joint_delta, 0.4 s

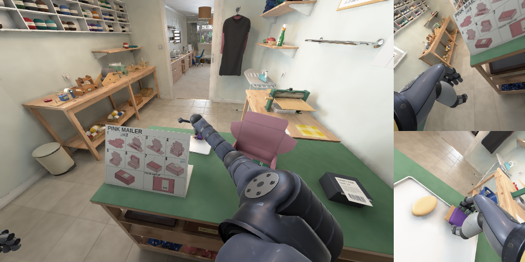R joints 35 40 -4 63 9 -75 47, 593 -609 40, 0 0 -100, 50 -87 0, 47, tips 16 22 124, 21 85 125, 4 84 125, -13 83 122, -27 83 109. L joints 44 60 -41 125 61 -66 20, 496 190 181, 11 -8 -99, -82 56 -14, 33, tips 15 -23 125, 21 -71 125, 4 -71 125, -13 -71 121, -27 -74 109. Torso joints 736. Base. Head -48 36. Camera 109 -65 613, 54 -60 -59, -74 -67 0

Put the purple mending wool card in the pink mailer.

R508508504526506466493485t501513497i500490499m500498500r500498500l500501500 L500500500500500500500501t500500500i500501500m500500500r500501500l500501500 B500500500
